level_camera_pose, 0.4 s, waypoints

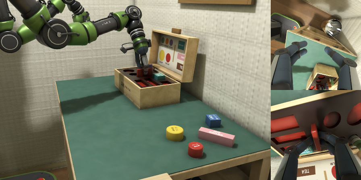R 39 292 1043, 17 98 10, -28 -5 96, 6, tips 0 -10 144, 12 12 146, -12 14 146. L -278 206 1340, 1 100 0, 80 0 60, 45, tips 0 32 145, 12 -31 146, -12 -31 146. Base. Camera 397, 0 34 94, 100 0 0
R510573511517598510472495596006t500500500i500500500m500500500 L430551585501600500580500560045t500500500i500500500m500500500 B500500500

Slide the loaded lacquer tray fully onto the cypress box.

R510573510517598510473495596000t500526485i500476488m500472486
